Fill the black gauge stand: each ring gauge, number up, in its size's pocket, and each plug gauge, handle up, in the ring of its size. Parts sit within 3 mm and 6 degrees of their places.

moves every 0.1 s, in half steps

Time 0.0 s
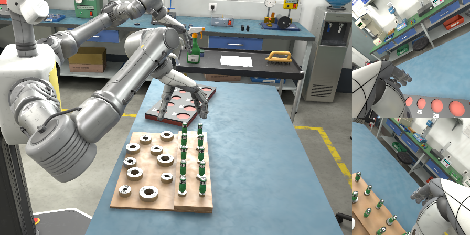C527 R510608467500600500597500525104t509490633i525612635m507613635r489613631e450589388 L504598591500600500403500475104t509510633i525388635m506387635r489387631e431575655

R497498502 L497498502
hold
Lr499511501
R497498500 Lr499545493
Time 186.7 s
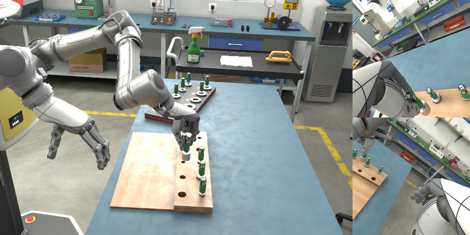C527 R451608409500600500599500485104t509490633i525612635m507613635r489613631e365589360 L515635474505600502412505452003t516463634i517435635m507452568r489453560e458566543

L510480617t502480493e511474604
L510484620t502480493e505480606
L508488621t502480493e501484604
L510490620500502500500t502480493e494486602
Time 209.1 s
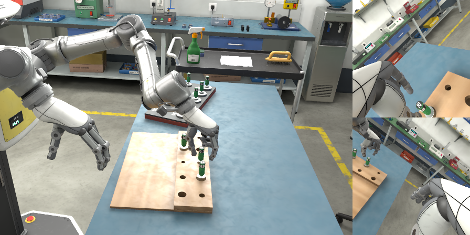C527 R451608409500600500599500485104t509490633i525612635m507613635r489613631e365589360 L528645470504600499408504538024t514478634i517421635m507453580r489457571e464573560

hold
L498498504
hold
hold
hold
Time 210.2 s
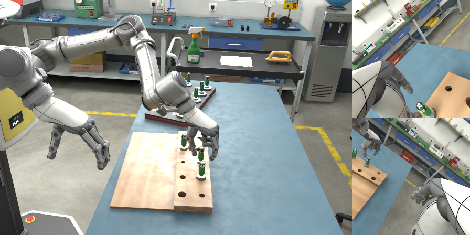C527 R451608409500600500599500485104t509490633i525612635m507613635r489613631e365589360 L528645470505600498408505538024t514478634i517421635m507453580r489457571e464574560

L497526502t501495500i500505500
L500534503i500505500
L500534503t501496500i500505500e506522491
L497532502t501497500i500505500e504518489
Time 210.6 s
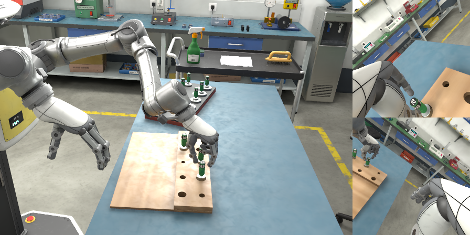C527 R451608409500600500599500485104t509490633i525612635m507613635r489613631e365589360 L529651470505600498408505538017t515473634i516426636m507453580r489457571e465577560

L497528502t501497500i500505500
L497520502t500497500i500505500
L500512503t500497500i500505500
L500506503t500497500i500505500
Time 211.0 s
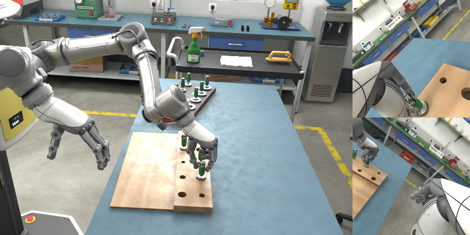C527 R451608409500600500599500485104t509490633i525612635m507613635r489613631e365589360 L529656470505600498408505538010t515469634i517433636m507453580r489457571e465580559

Lt501497500i501506500
Lt501496500i501506500
Li500500499
Lt500497499i500505498
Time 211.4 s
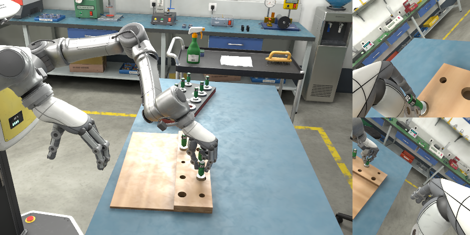C527 R451608409500600500599500485104t509490633i525612635m507613635r489613631e365589360 L529657470505600498408505538006t516467634i517435636m507453580r489457571e466580559

Lt501489497i502513496m500500498r500500498
Lt501483494i503520493m500500496r500500497
Lt502481494i504520492r500500497
Lt502480493i504520492m500500497r500500497
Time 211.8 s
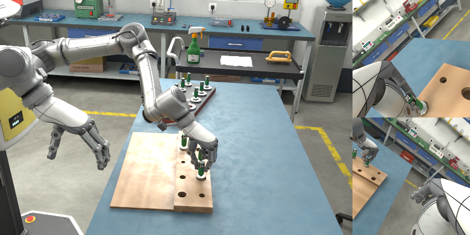C527 R451608409500600500599500485104t509490633i525612635m507613635r489613631e365589360 L529657470505600498408505538004t516466634i517438635m507453576r489457568e466580559

L497494502t501481494m500500497r500500497
L497482502t502481493m500500497r500500497
L497464502t502481494m500500497r500499497
L498448504500498500500t502481493m500500497r500499497
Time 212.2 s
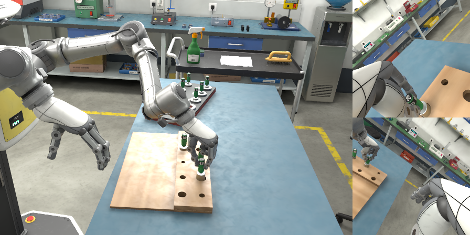C527 R451608409500600500599500485104t509490633i525612635m507613635r489613631e365589360 L529652470505600498408505538004t516466634i520438636m507453572r489456564e465579560

L496436508500496500500t502481494m500500497r500499497
L495420524500492500500t503481493m500500497r500499497e487452510
L495408544500488500500t503481494m500499498r500499498e481438524
L495418574500484500500
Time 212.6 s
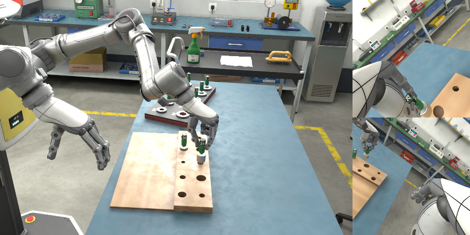C527 R451608409500600500599500485104t509490633i525612635m507613635r489613631e365588360 L528636476505600498405505532004t516466634i520438636m507452569r489455561e462568563

L492442596500484500500
L492466613501484502500
L493484618501484502500e482480583
L493496620501484502500e480484583
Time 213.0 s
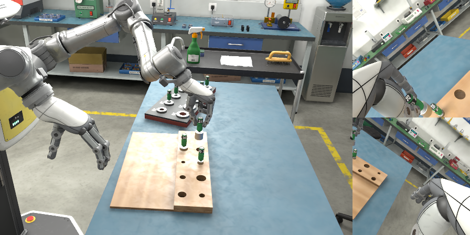C527 R451608409500600500599500485104t509490633i525612635m507613635r489613631e365589360 L527630499505600499402505521005t516466634i520438636m507452569r489454561e459561581

L493498620501484502500e478490584
L492500619501484502500e475496584
L491502622500484500500e473500580
L491502622500482500500e469500578
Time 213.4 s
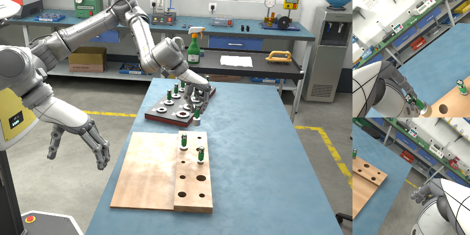C527 R451608409500600500599500485104t509490633i525612635m507613635r489613631e365589360 L526631523506600499401506509005t516466634i520438636m507452569r489454561e453560599

L492500619501484502500t505480493m500499499r500499499e466502575
L492502619501484502500e465506574
L492504619501484502500t505480493e463508570
L492504619500484500500t505480493e460508567
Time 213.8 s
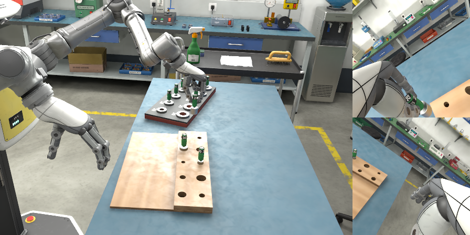C527 R451608409500600500599500485104t509490633i525612635m507613635r489613631e365589360 L525632548505600500400505497005t516465634i520438636m507451568r489454560e445560616

L492506616500484500500t506481493e460512563
L490508617501484502500t506481493e458514561
L492510619501484502500t506481494e458516557
L492514616500484500500t506481494e457516552
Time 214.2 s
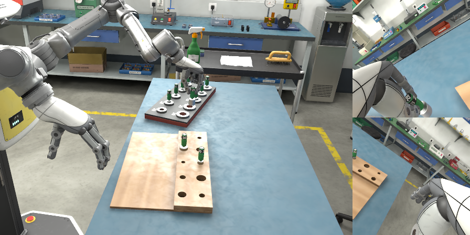C527 R451608409500600500599500485104t509490633i525612635m507613635r489613631e365589360 L524634572505600500401505486005t516466634i520438636m507451568r489454560e435563630

L492522613500484500500t506481494e460520547
L493530610500484500500t506480493e464520542
L493536600502484499500t507480493e472524536
L494540572502488499500t507480493
